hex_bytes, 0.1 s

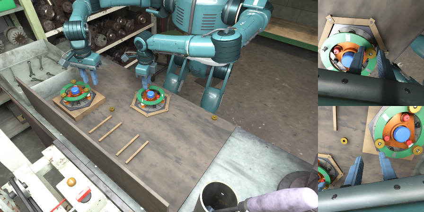R -278 507 646, 0 100 0, -96 0 27, 33. L -55 572 702, 0 100 2, 32 -2 95, 27. Base. Camera 650, 0 71 70, 100 0 0

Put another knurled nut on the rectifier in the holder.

84972E8648067F5783B377FA8027C58018017BAAF3800800800
